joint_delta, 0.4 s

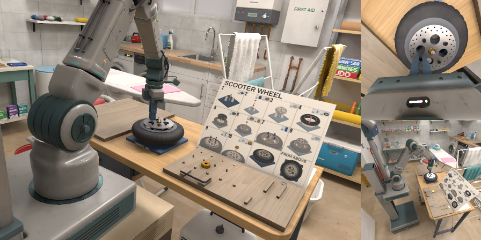R joints -3 31 12 106 -9 44 -124, 544 103 97, 0 0 -100, -60 -80 0, 8. Torso joints 551. Base. Camera -304 -491 482, 82 45 -35, 51 -85 10

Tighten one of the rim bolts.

R405495377501594494962492 B500500500
